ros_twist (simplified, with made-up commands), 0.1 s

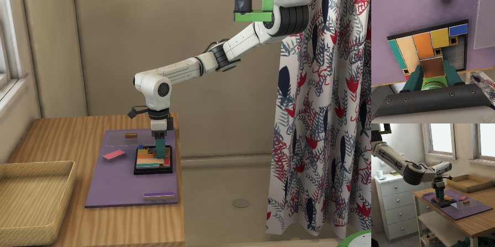R 719 19 50, 0 0 -100, 18 -98 0, 52. Base. Camera 380 1523 792, 15 -91 -39, -99 -15 -4

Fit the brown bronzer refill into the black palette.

twist: {linear: {x: -0.004, y: 0.000, z: -0.003}, angular: {x: 0.00, y: 0.00, z: 0.04}}
gripper: {position: 0.067}
cmd_vel: {linear: {x: 0.000, y: 0.000}, angular: {z: 0.00}}
